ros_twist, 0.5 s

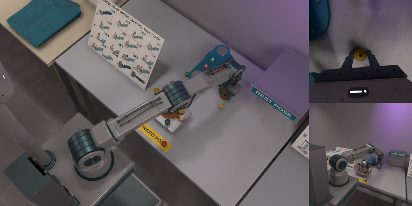R 738 -174 13, -1 -1 -100, 1 -100 1, 43. Base. Camera -85 -522 1555, 32 33 -89, 68 -73 -3

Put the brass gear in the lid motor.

twist: {linear: {x: -0.026, y: 0.020, z: 0.130}, angular: {x: 0.00, y: 0.00, z: 0.00}}
gripper: {position: 0.033}
cmd_vel: {linear: {x: 0.000, y: 0.000}, angular: {z: 0.000}}
